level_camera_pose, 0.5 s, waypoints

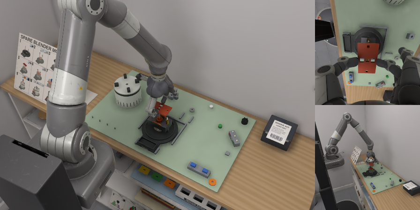R -14 1027 949, 0 100 0, 51 0 86, 45, tips 0 -35 158, 30 95 176, 0 33 160, -30 95 176. Base. Camera 1197, -2 73 68, 100 2 0
R497757487500600500551500586045t500500500i500500500m500500500r500500500 B500500500

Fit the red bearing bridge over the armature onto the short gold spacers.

R496759487500600500552500585030t500505498m500493497r500501500
